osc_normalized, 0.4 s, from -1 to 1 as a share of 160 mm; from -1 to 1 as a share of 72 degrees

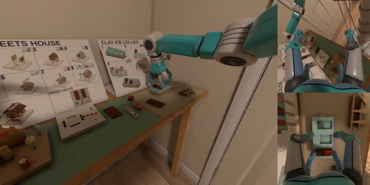R 578 -454 55, 4 -34 -94, -79 56 -24, 68, tips 0 -41 123, 40 0 123, 0 41 123, -41 0 123. L 376 117 265, -20 -82 -54, -97 25 -4, 126, tips 0 73 123, 73 0 123, 0 -73 123, -73 0 123. Base. Camera 155 -49 264, 77 -48 -43, -53 -85 0

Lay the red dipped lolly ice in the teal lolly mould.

[-0.002, -0.001, -0.023, 0.000, 0.000, 0.000, 0.15, 0.000, 0.000, 0.000, 0.000, 0.000, 0.000, 0.000, -0.007, -0.006, 0.000, 0.000, 0.000, 0.000, 0.000, 0.000, 0.000, 0.000, 0.000, -1.00, 0.000, 0.000, 0.000, 0.000, 0.000, 0.000, 0.000, 0.000, 0.000, 0.000, 0.000, 0.000, 0.000, 0.000, 0.000]
